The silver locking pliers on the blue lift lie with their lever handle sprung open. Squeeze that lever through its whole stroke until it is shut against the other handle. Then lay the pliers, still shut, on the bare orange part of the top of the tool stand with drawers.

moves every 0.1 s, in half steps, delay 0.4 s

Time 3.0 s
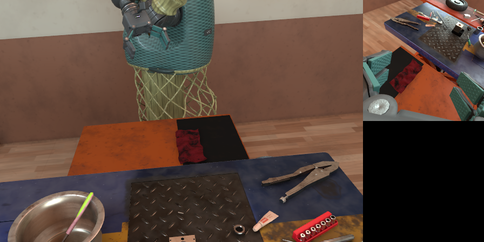C530 R471582513542565437414506449112e546488588

hold
R506502497
R514504488500496500500
R529508475500492503500
R544514461500486506500
R560520449502478507500
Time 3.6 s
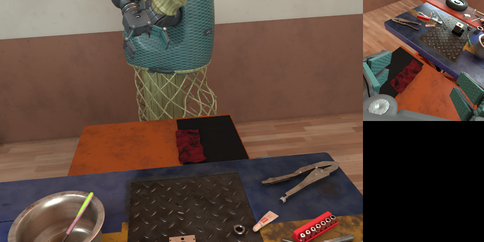C530 R471582513542565437414506449112e546488588

R571522437502472510500
R575524433502470510500
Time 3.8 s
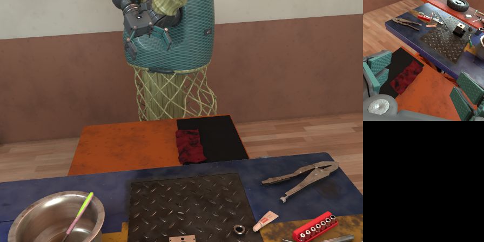C530 R472582512543565437415506448112e546489588

R576524432502468510500e523540478
R578524430502468510500e522540474
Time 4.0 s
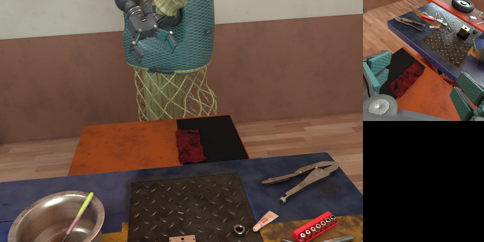C530 R478584506545567441419503442112e548491587

R578524430502468510500e519538474
R578524430502466510500e514536472
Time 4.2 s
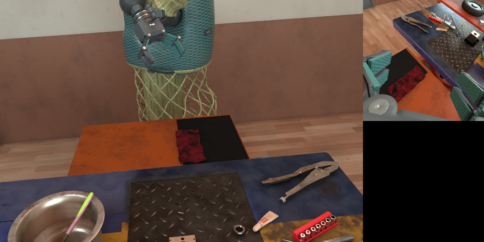C530 R486587499549569447425501433112e551494586

R576524432502466510500e511538470
R576524432500468508500e510538468
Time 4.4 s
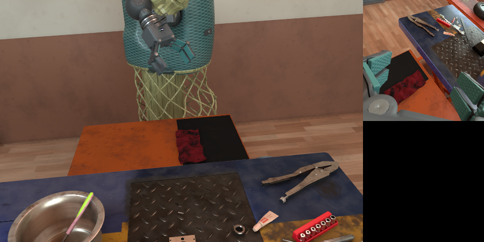C530 R493589494551571452432500427112e553499584

R576524432500468508500
R578524433500468511500
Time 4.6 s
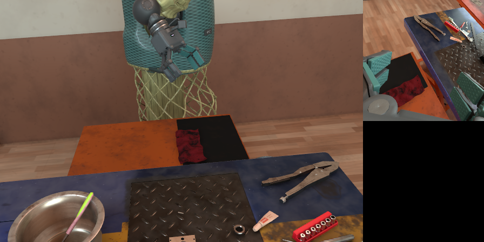C530 R504592485554574461444497417112e556503581

R578524430500468511500
R578524430502468510500
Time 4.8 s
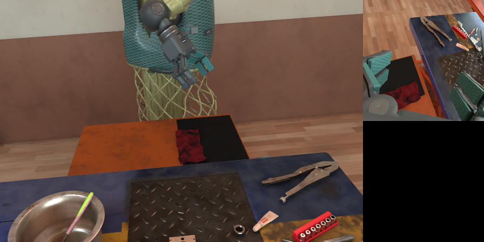C530 R512595477556577468455496411112e557507578

R575524430500468508500
R575524430500468508500
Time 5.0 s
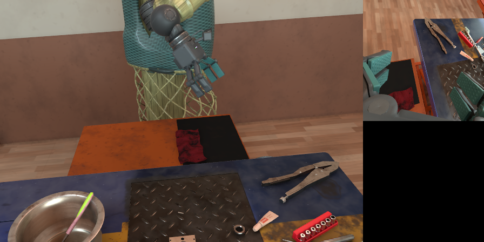C530 R521598470556579476466495406112e558511574

R575526430502468510500e494556451
R578526430500468511500e491560448
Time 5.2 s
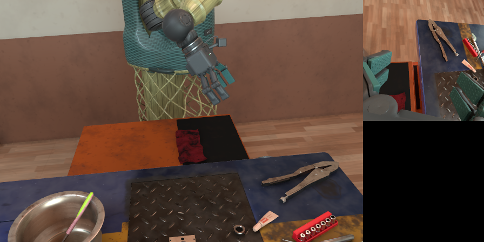C530 R529600463555582483478495403112e559516570

R576528432500468508500e484560447
R572532433500468508500
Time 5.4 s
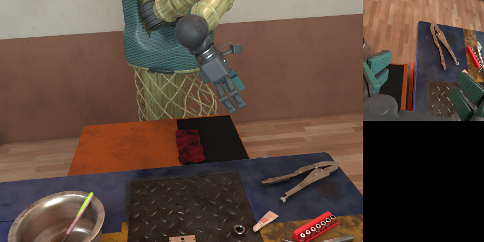C530 R538603455554584490490495401112e558520565

R572538436500468508500
R571546440500470508500
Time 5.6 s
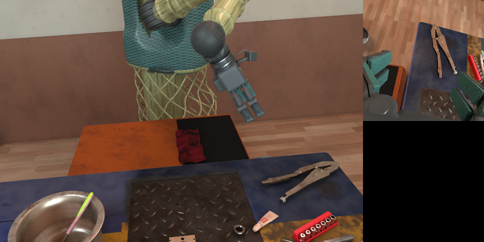C530 R546606448551586498503496400112e557526560

R564552448499474507500
R553554459499480504500
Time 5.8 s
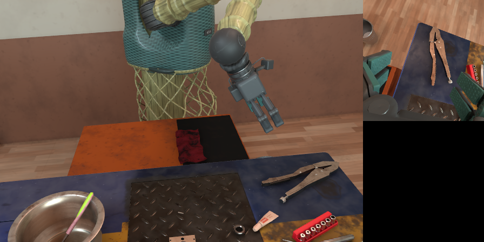C530 R555609441548588505515497401112e556533554

R539550476499488501500
R522542488499494501500
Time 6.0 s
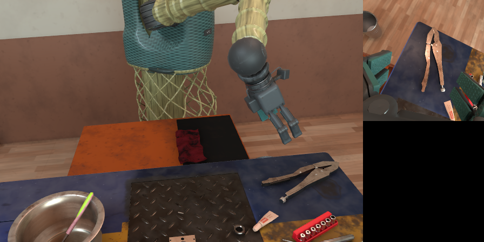C530 R563614434543590511527499404112e553541547

R513530498
R506516500
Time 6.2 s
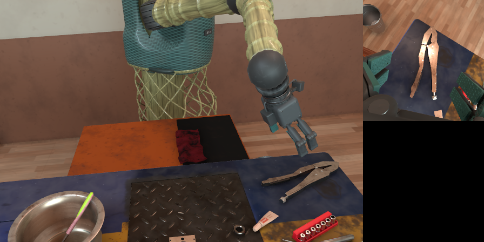C530 R570620429539591515537500407112e549549541

R501504501499500499500
hold
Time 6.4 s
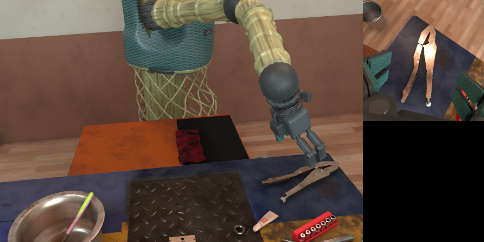C530 R574626427537591517540501408112e547555537

hold
hold
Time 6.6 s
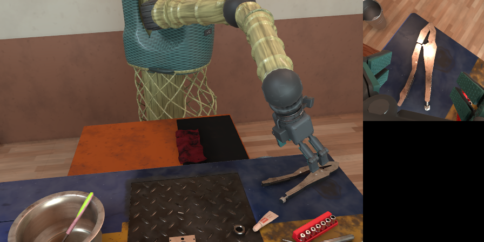C530 R575629427537591517541500409112e546558536

hold
hold
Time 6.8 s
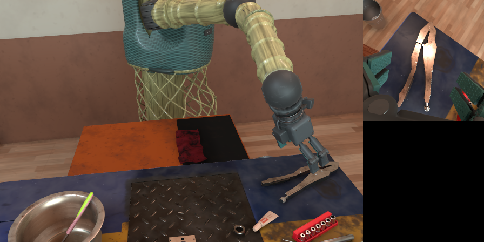C530 R575629427537591517541500409112e546559536

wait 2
R507506504500500500495
R514518508500500500482
R525534512
R532546513500500500495
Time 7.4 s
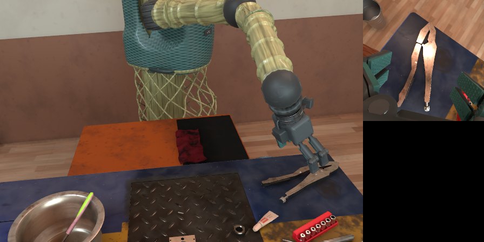C530 R575629427537591517541500409112e546558536

R532550513
R525548512499500501500
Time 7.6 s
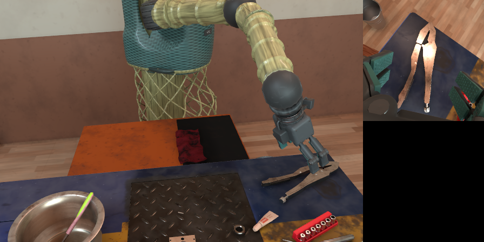C530 R576630427538591517541500409103e547559536

R514542508
R510534504
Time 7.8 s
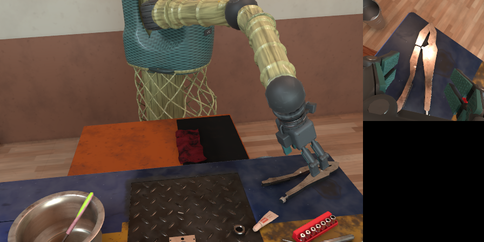C530 R578633428537591517541500409094e548561537

R506522503
R503514503
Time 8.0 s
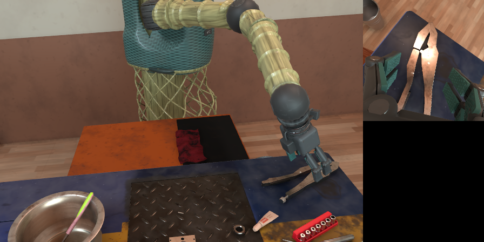C530 R581639429537591517541500409090e549564537

hold
R500500503
